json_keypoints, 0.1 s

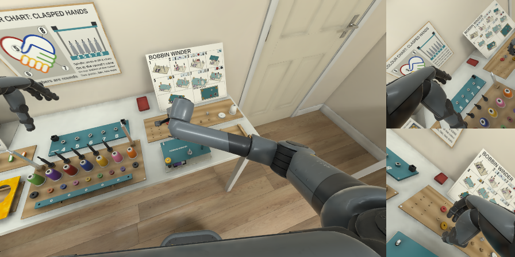R 597 40 79, 1 0 -100, 97 24 1, 34, tips 17 22 124, 26 72 125, 6 72 124, -13 41 66. L 480 400 324, 0 1 -100, -100 -1 0, 96, tips 17 13 122, 29 -106 123, 6 -107 125, -18 -107 121. Base. Head -5 52. Camera 126 -6 646, 61 -5 -79, -9 -100 0
{"right": {"points": [596.1, 39.8, 198.9, 570.7, 33.6, 78.8, 622.9, 46.6, 79.1], "thumb": [16.5, 21.5, 123.5], "index": [25.8, 72.1, 124.6], "middle": [5.6, 71.6, 124.3], "ring": [-13.1, 40.5, 66.3]}, "left": {"points": [480.2, 399.0, 443.8, 422.0, 399.5, 323.9, 538.0, 400.1, 323.7], "thumb": [16.9, 12.6, 122.0], "index": [29.1, -106.0, 123.5], "middle": [5.6, -106.9, 124.6], "ring": [-18.0, -107.0, 121.0]}, "base": [0.0, 0.0, 0.000], "head": [-0.086, 0.906]}

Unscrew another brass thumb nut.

{"right": {"points": [545.3, 48.9, 211.2, 519.2, 42.4, 91.2, 571.6, 55.5, 91.2], "thumb": [16.6, 21.4, 123.6], "index": [25.8, 72.0, 124.6], "ring": [-13.3, 40.5, 66.0]}, "left": {"points": [479.6, 399.0, 444.1, 421.5, 399.5, 324.1, 537.5, 400.2, 324.0]}, "head": [-0.088, 0.905]}
